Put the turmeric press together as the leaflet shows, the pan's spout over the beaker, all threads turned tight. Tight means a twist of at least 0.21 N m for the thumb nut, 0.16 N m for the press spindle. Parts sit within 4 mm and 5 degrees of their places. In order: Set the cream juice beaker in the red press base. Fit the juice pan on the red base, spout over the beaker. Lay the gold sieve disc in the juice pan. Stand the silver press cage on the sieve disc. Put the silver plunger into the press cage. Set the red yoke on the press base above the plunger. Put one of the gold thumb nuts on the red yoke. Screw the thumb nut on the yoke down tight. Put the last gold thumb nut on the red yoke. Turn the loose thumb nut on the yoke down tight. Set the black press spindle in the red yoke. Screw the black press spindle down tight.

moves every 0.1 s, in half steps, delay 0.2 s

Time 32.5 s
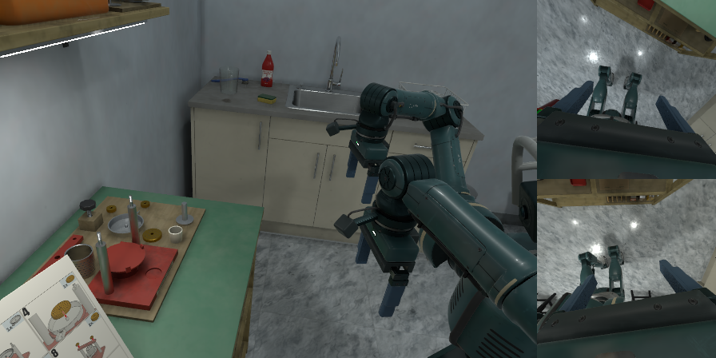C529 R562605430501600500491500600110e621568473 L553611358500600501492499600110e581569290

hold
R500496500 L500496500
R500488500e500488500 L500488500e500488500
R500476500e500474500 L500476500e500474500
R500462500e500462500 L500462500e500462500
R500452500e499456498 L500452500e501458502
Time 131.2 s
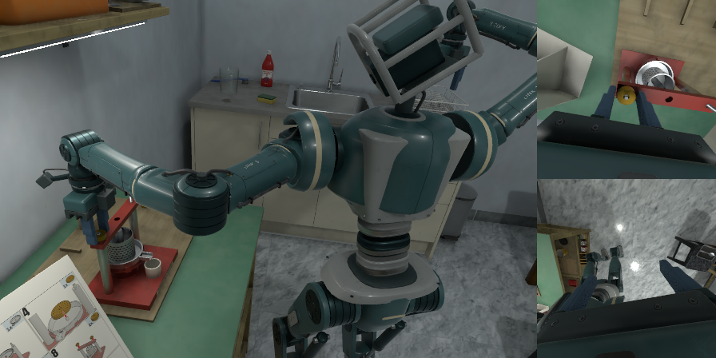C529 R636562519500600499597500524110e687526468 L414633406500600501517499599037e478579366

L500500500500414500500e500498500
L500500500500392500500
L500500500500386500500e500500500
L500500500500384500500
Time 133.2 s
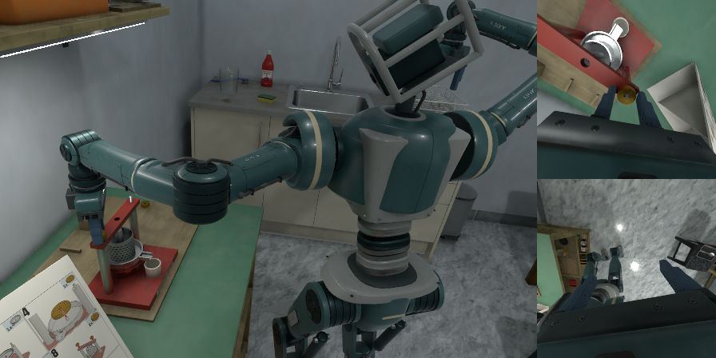C529 R636562519500600499597500524110e687526468 L415632406500600500540500408037e478574367

L500500500500386500500
L500500500500386500500e498494502
L500500498500392500500
L500500500500430500500
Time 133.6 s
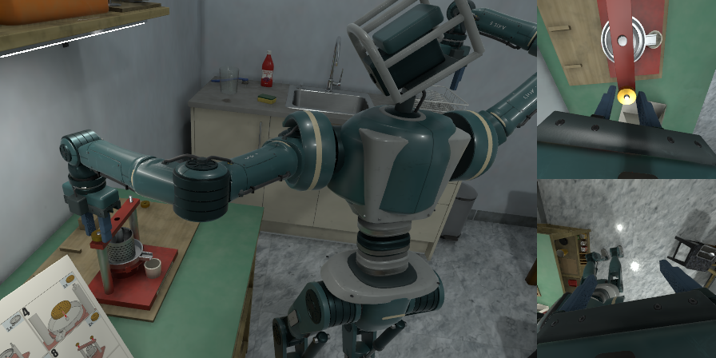C529 R636562519500600499597500524110e687526468 L415632406500600501595500468037e478573367

hold
hold
L500500500500500500482
hold
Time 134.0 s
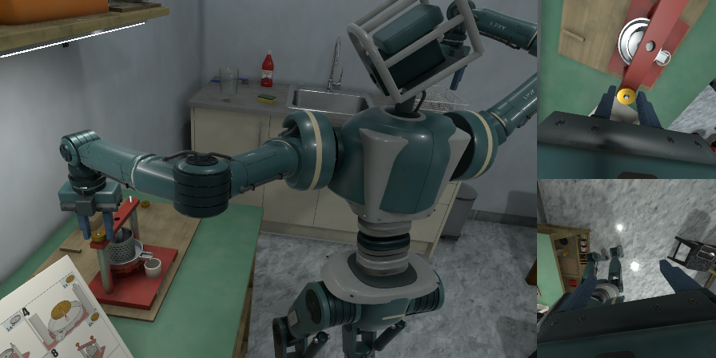C529 R636562519500600499597500524110e687526468 L415632406500600501600500508037e478572367

hold
hold
L500500500500508500500
L500500500500546500500e498508500
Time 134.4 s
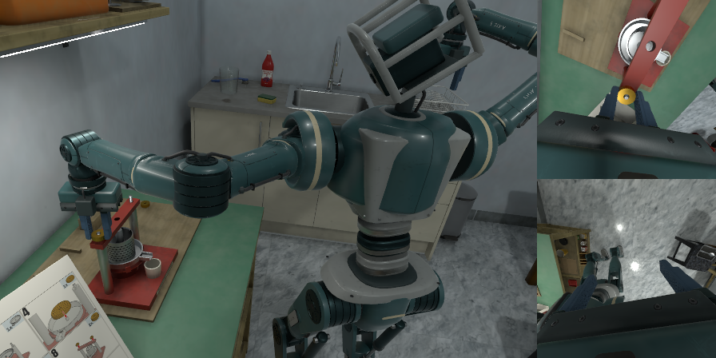C529 R636562519500600499597500524110e687526468 L415632406500600501600500509028e478572367

L500500500500586500500
L500500500500606500500e500512498
L500500500500608500500
L500500500500610500500e498510500
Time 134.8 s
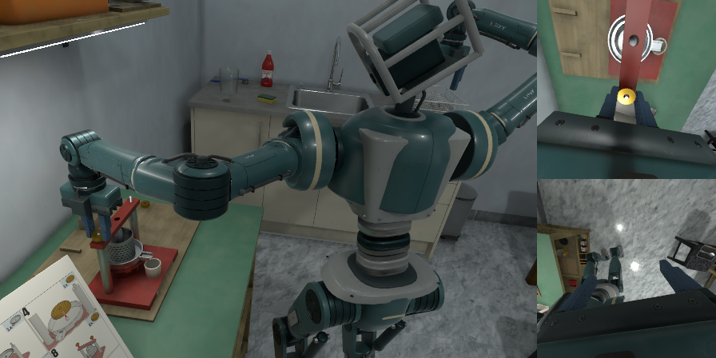C529 R636562519500600499597500524110e687526468 L415633406500600501595500468028e478573367

L500500500500610500500
L500500500500610500500e498512500
L498500500500610500500
L498500500500610500500
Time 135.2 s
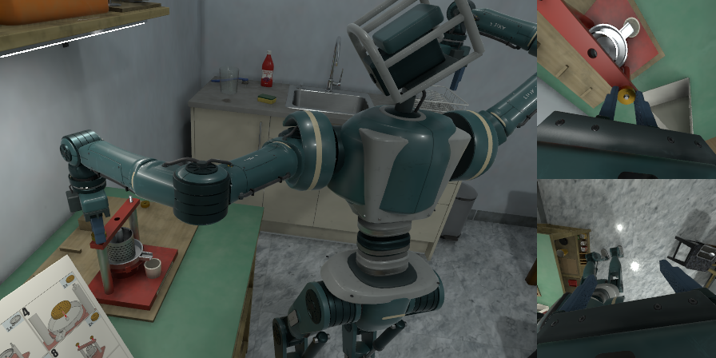C529 R636562519500600499597500524110e687526468 L415633406500600501544500410028e478574366

L498500500500610500500e502506498
L498500500500610500500
L498500500500610500500e502508498
L498500502500610500500
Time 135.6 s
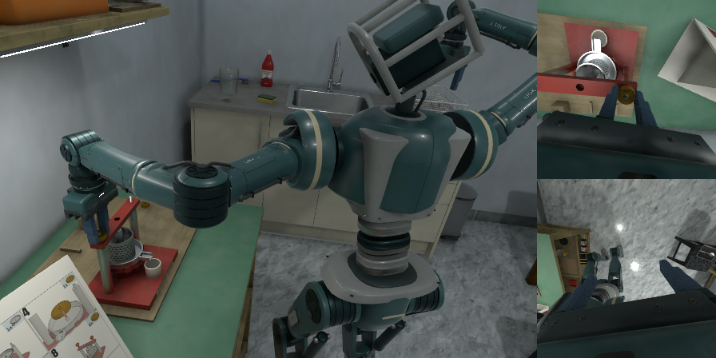C529 R636562519500600499597500524110e687526468 L415633406500600500466501406028e478576366

L498500502502610500500e500506500
L498498502502610500500
L500498502500610500500e502510498
L500498502500610500500
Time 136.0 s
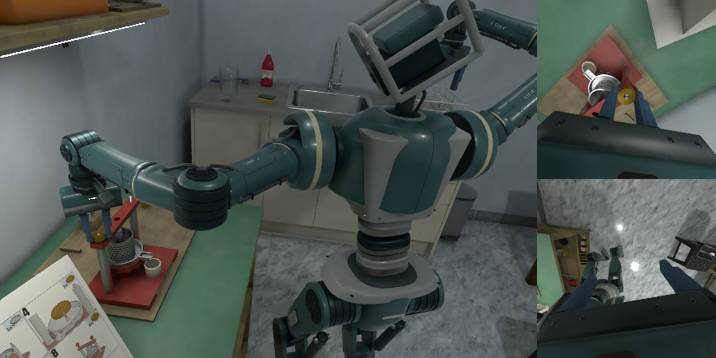C529 R636563519500600499597500524110e687526468 L415633405500600500409500458028e478577366

L500498502500610500500
L500498502500610500500e496506502
L500498502500612500500
L500498502500612500500e500504500
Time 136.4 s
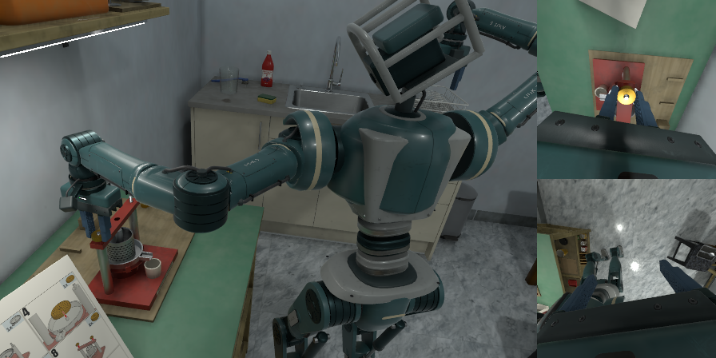C529 R635562519500600499597500524110e687526468 L415633405500600500406500535028e478577366

L500498502500610498500
L500498500500592500500e496506502
L498498500500568500500
L500500502500546500500
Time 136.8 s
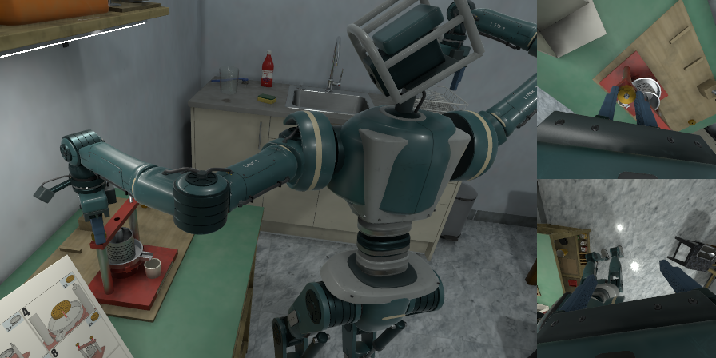C529 R636562519500600499597500524110e687526468 L415633406501600500457500590029e478578366

L500500502500534500500
L500500502500526500500
L500500500500520500500
L500500500500514500500
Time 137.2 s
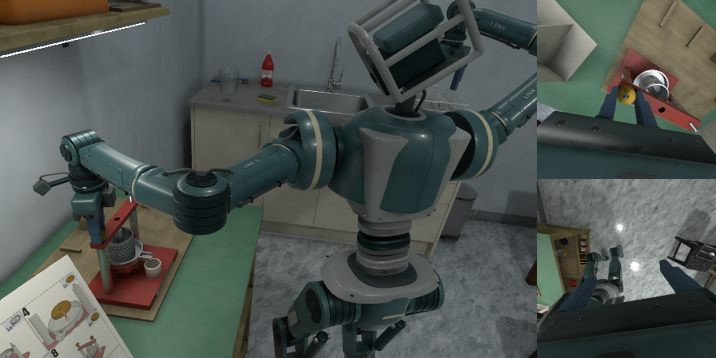C529 R636562519500600499597500524110e687526468 L415633406500600500485500599029e478579366

L500500500500512500500
hold
hold
L500500502500502500510
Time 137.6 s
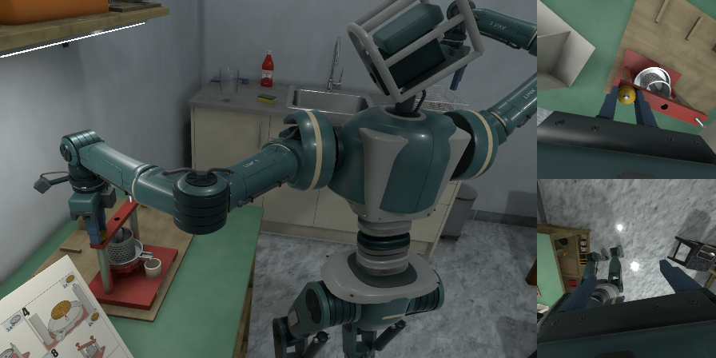C529 R636562519500600499597500524110e687526468 L415633406500600500495500600029e478579366

L500500502500502500508
L500500500
hold
hold
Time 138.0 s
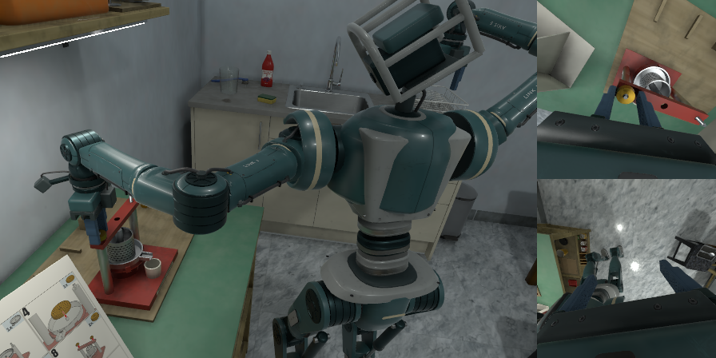C529 R636562519500600499597500524110e687526468 L415633406500600501496499600037e478578366

hold
L500492500
L500482502
L496466508500496500500e494500504
L492452520500488500511
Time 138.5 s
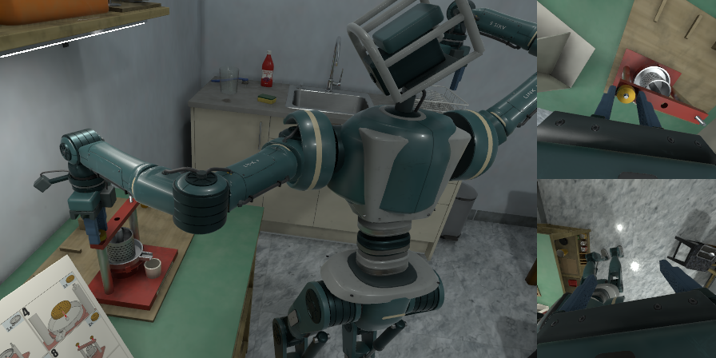C529 R636562519500600499597500524110e687526468 L415632406500600501496500600037e478578366

L485452544500474500500
L477464568500462500500
L471486588500450500500
L472506600500444500500
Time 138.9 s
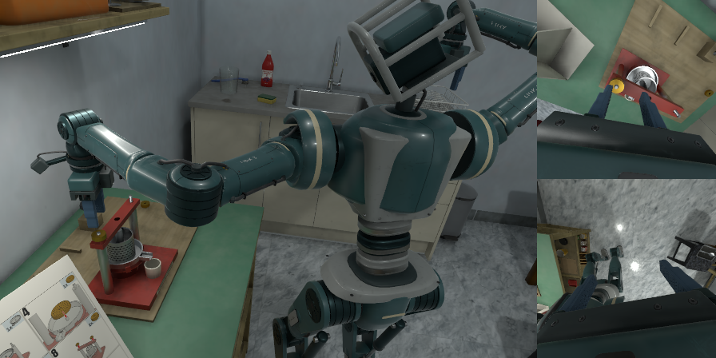C529 R636562519500600499597500524110e687526468 L413622412500600501483499598048e475577369

L474520606500440500500e441506565
L476528606500440502500e443516569
L480532606500440502500
L484534606500442500500
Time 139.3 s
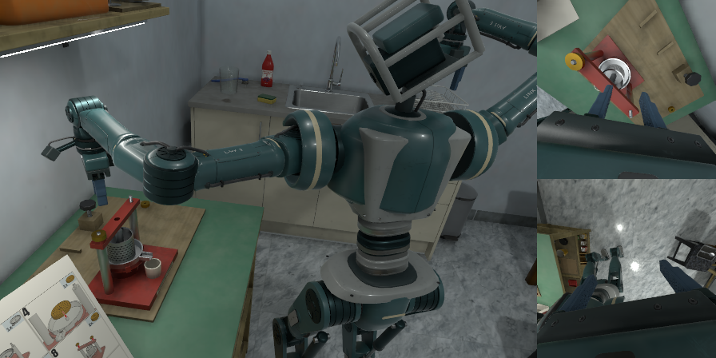C529 R636563519500600499597500524110e687526468 L407623430501600500450500586048e462576381

L488538604500442500500
L492540602500442502500
L496544602500442502500
L498546602502442502500
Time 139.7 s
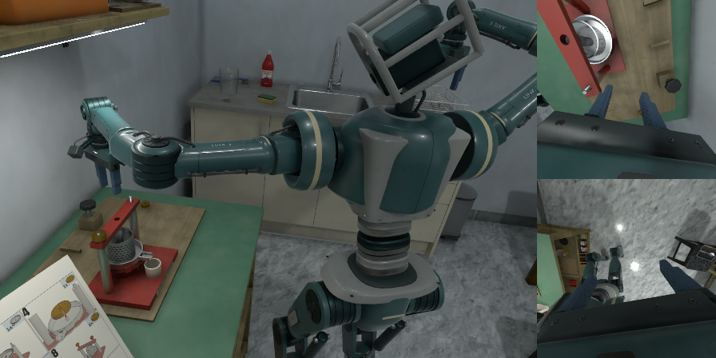C529 R636562519500600499597500524110e687526468 L404630453501600500418501558048e452578397

L502548600502444502500
L504552598502446502500
L506556596500448500500
L509560594500448500500
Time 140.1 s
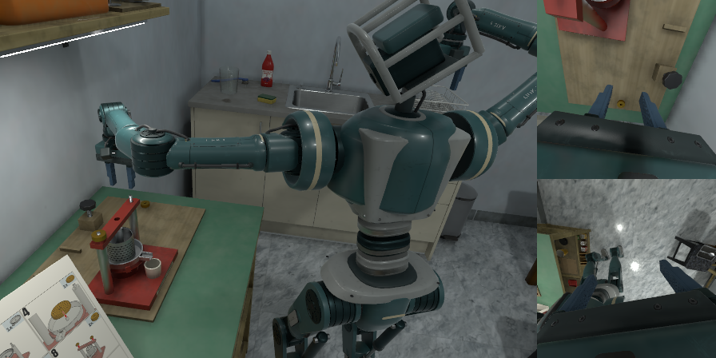C529 R636562519500600499597500524110e687526468 L403641477500600500401500515048e447582413

L511566588500450502500
L513570582502456502500
L511574568502464500500e509526572
L509572552500470500500
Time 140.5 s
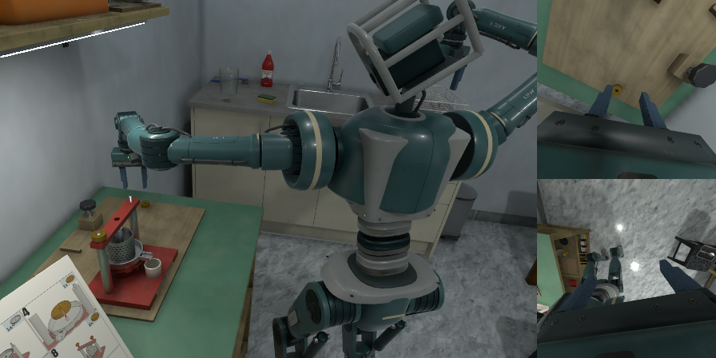C529 R636562519500600499597500524110e687526468 L405654496500600500402500478048e445588432

L507554532500482502500
L504536516500492502500
L500516504
hold
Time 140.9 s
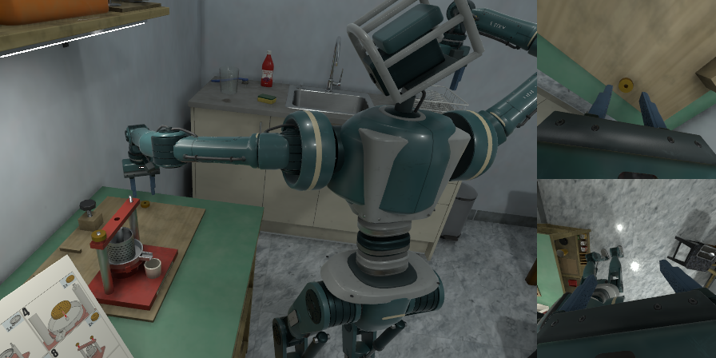C529 R636563519500600499597500524110e687526468 L407668506500600500408500461048e447593445

L500500500502500500500
hold
hold
hold
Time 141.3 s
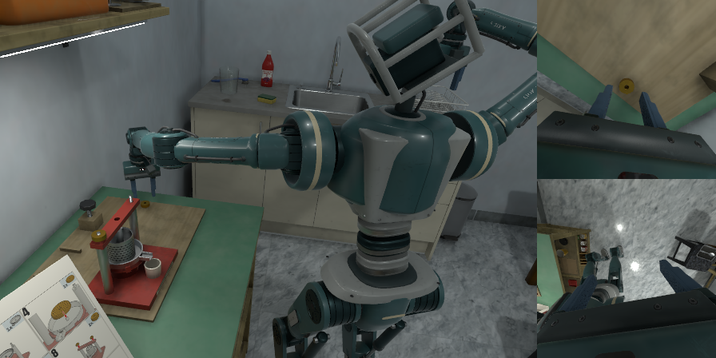C529 R636562519500600499597500524110e687526468 L407669506500600501408500460048e448594446

L500506500
L500512500
L500522500
L500530500
L500534500
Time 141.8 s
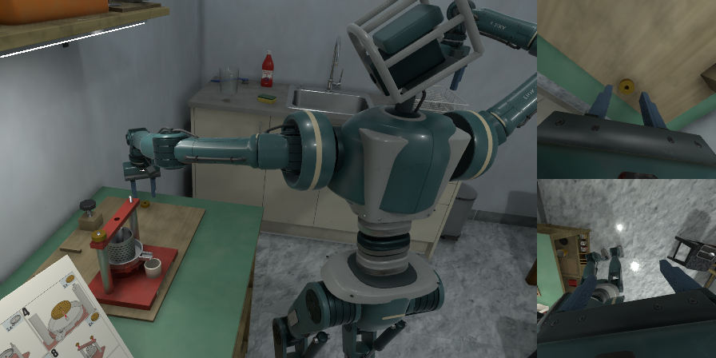C529 R636562519500600499597500524110e687526468 L407670506500600501408501460048e448595446

L500532500
L498524498
L500514500
hold
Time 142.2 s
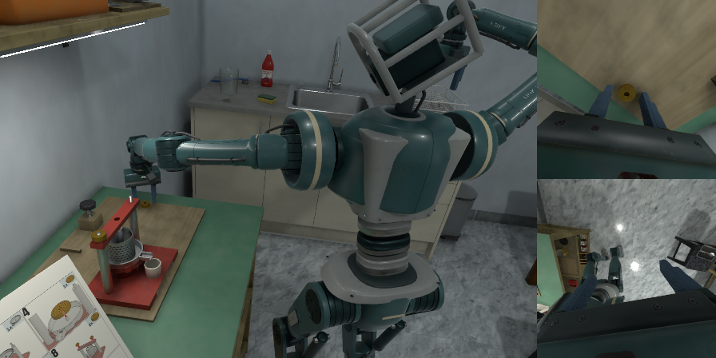C529 R636562519500600499597500524110e687526468 L407677506500600501408501460048e449598448

L500502500
L500500500500500500472
hold
hold
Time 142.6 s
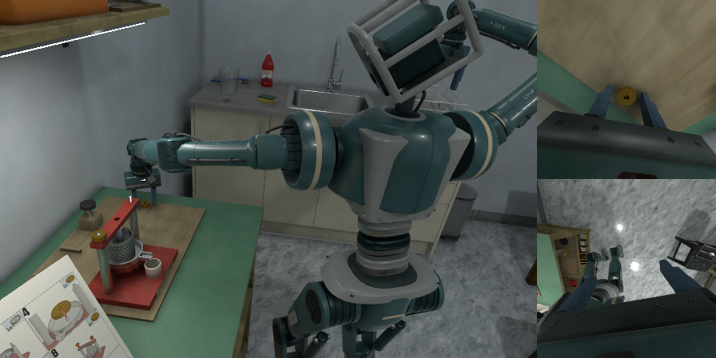C529 R636562519500600499597500524110e687526468 L407678506500600501408500460048e449599449

L500500500
hold
hold
hold
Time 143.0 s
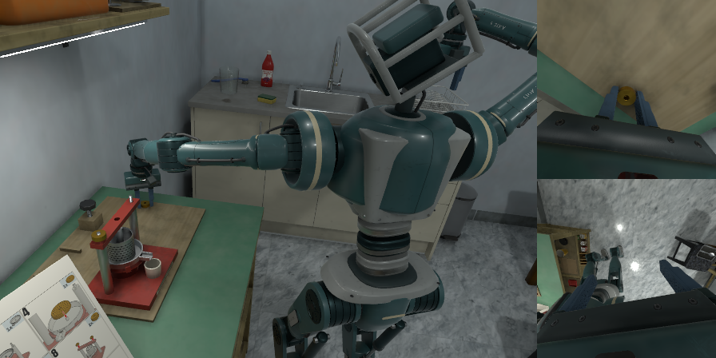C529 R636562519500600499597500524110e687526468 L407679506500600501408501460029e449599449

hold
L500492500500498500500
L500480500500494500500
L500464498500478500500
L500450496500458500500
L500442490500436500500
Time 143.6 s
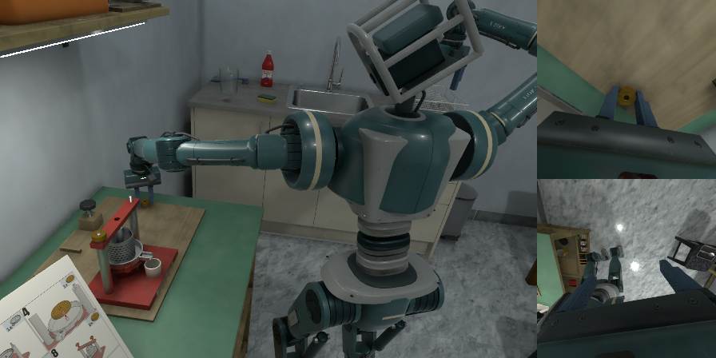C529 R636562519500600499597500524110e687526468 L407676506500600501410501457029e449598448

L504440482500420500500
L506438472500414500500
L507434466500412500500
L509432458498412498500
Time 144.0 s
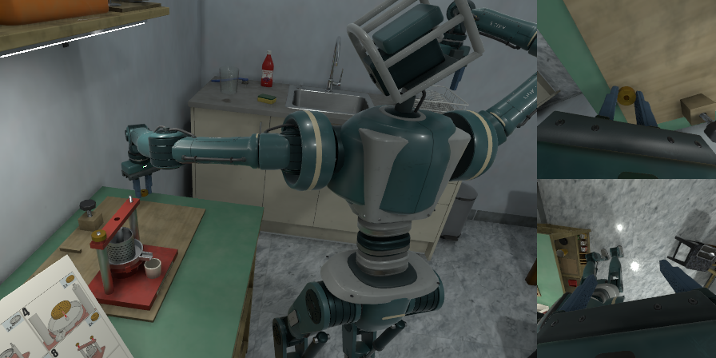C529 R636562519500600499597500524110e687526468 L407664503500600501441501420029e447593442

L509430450498412498500
L511428440500412500500
L513426432500412500500
L515426424500412500500
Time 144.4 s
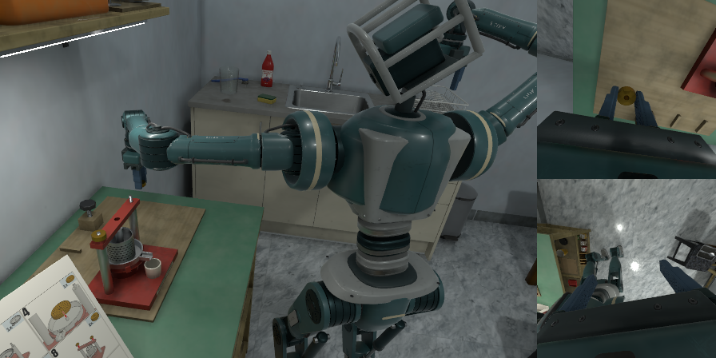C529 R636563519500600499597500524110e687526468 L409650493500600500500500400029e445587430

L517426420500412498500
L519428414500412498500
L519430408500414498500e523486418
L518436404500414498500e531492418
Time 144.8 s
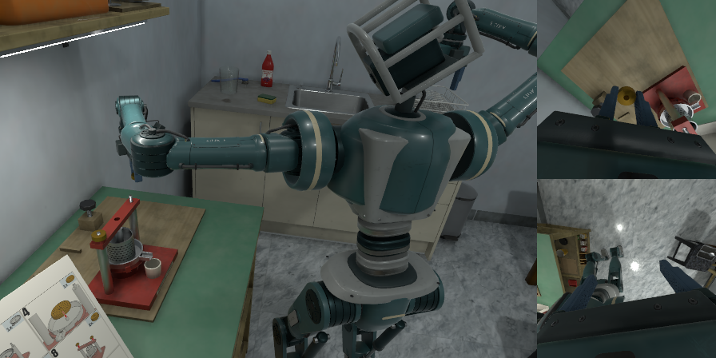C529 R636562519500600499597500524110e687526468 L413634477500600500559501420029e447581413

L520446402500414498500e537494417
L519464406500418498500e539496423
L517482414500426498500
L513500438498444498500
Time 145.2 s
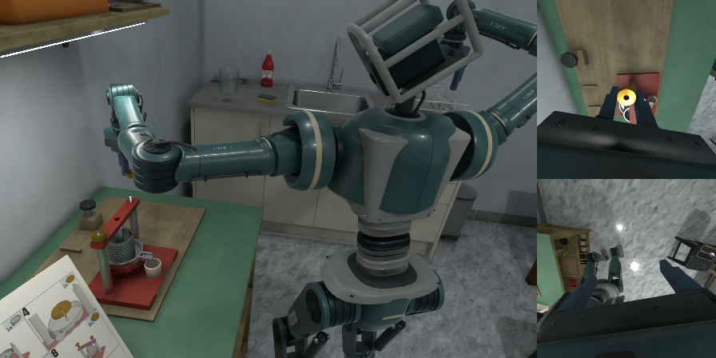C529 R636562519500600499597500524110e687526468 L417622457500600501595500469029e453579395

L507512462498466500500
L504510484500484500500
hold
hold
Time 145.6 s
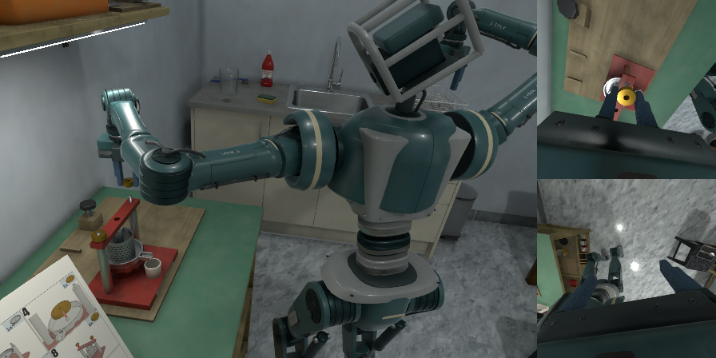C529 R636562519500600499597500524110e687526468 L419622445500600500600500504029e460578384

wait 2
L500504500
L500510500
L500518500
L500524500
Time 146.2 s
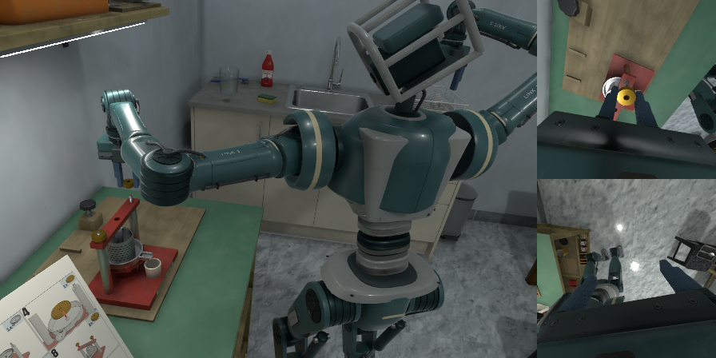C529 R636562519500600499597500524110e687526468 L419622445500600501600500505029e460578384

L500528500
L500530500
L500528500
L500524500
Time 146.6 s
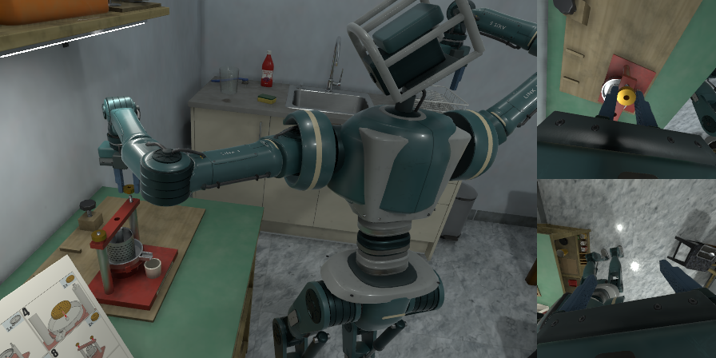C529 R636562519500600499597500524110e687526468 L419627445500600501600500505029e460578383

L500516500
L500510500
L500504500500500500500
hold
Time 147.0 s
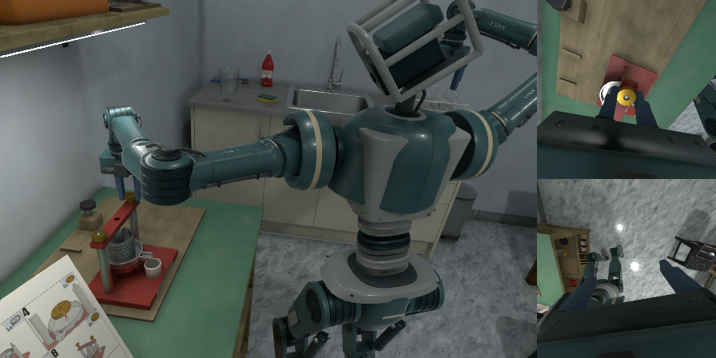C529 R636562519500600499597500524110e687526468 L419632445500600501600500505029e461578383

hold
L500504500500546500500e500506500
L500504500500592500500
L500504502500614500500e498506502
L500504502500618500500
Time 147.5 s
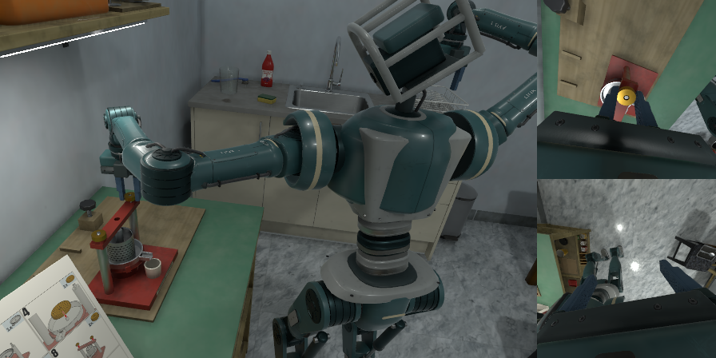C529 R636563519500600499597500524110e687526468 L419632445500600501600500502029e461578383

L500504502500618500500e498504502
L500504500500618500500
L500504500500616500500e500504500
L500504502500618500500
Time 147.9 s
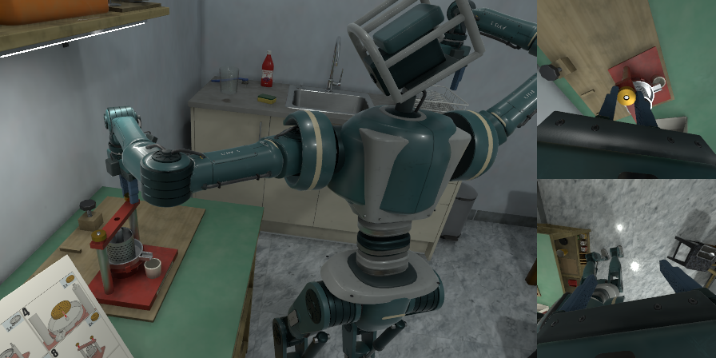C529 R636562519500600499597500524110e687526468 L419632445500600500563500422029e460579383

L500504502500618500500e498506502
L500504502500618500500
L500504502500616500500
L500504502500616500500e498504502
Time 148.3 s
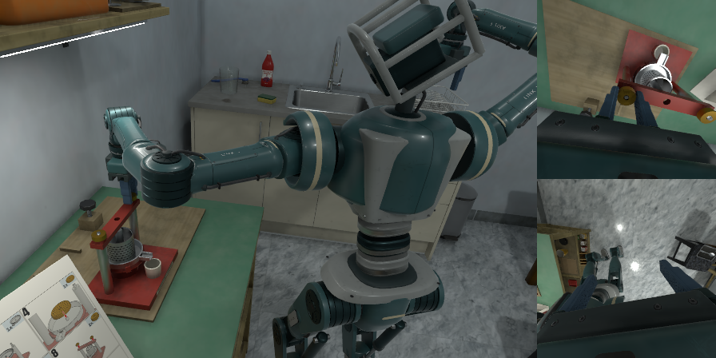C529 R636562519500600499597500524110e687526468 L419632445500600500484501401029e461579383

L500504502500618500500
L500502502500618500500
L500502502500618500500e498504502
L500502502500618500500
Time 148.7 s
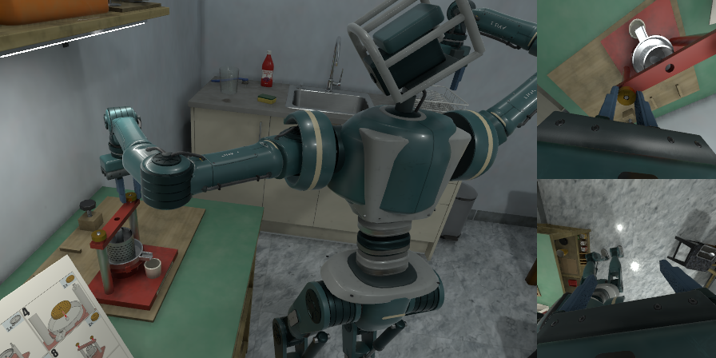C529 R636562519500600499597500524110e687526468 L419632445500600501416500445029e461579383

L500502502500618500500
L500502502500616500500e498504502
L500502502500616500500
L500502502500616500500
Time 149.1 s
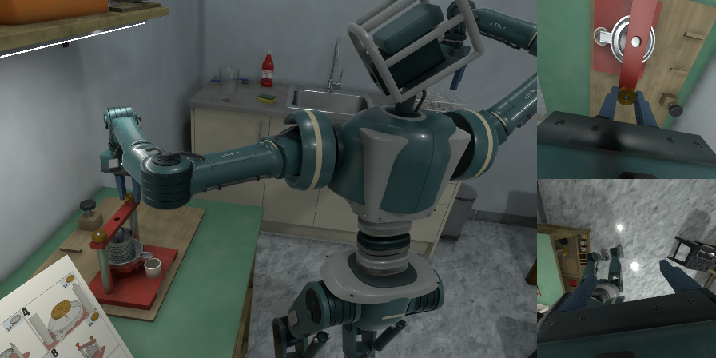C529 R636562519500600499597500524110e687526468 L419632445500600501404500526029e461579383

L500502502500618500500e498502502
L500502502500618500500
L500502502500618500500
L500502502500616500500e498504502
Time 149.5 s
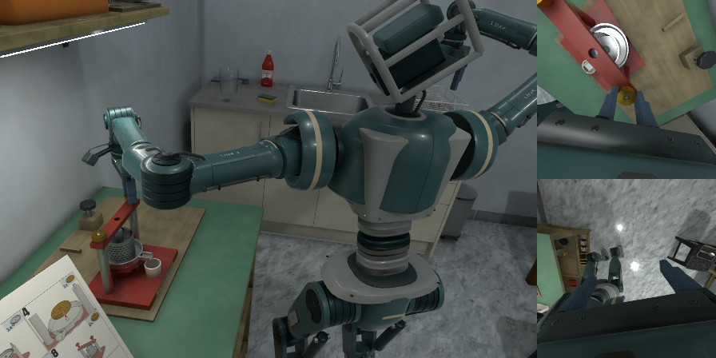C529 R636562519500600499597500524110e687526468 L419632445500600501455500589029e460580383

L500502502500616500500
L500502502500608500500
L500502502500570500500
L500502502500528500500
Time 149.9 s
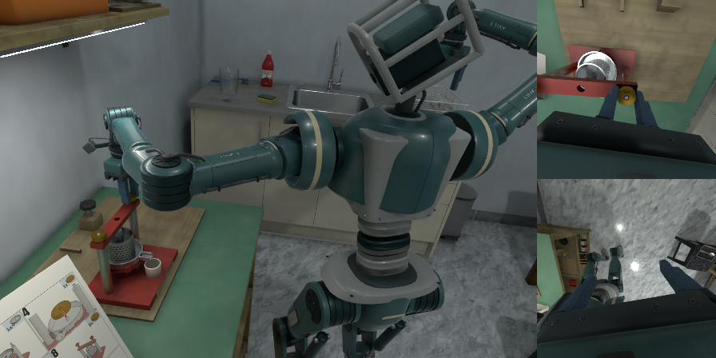C529 R636563519500600499597500524110e687526468 L419632445500600501526499597029e460580383

hold
hold
L500502502500500500510
L500502502500500500508
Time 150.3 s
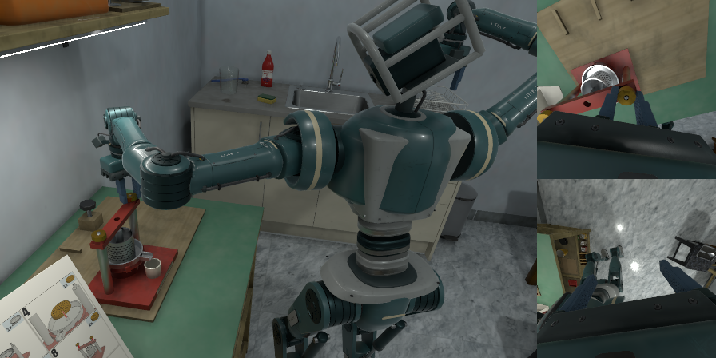C529 R636562519500600499597500524110e687526468 L419632445500600501563499578029e460580383

hold
hold
L500500500500492500500e498508502
L500500500500454500500e500508500
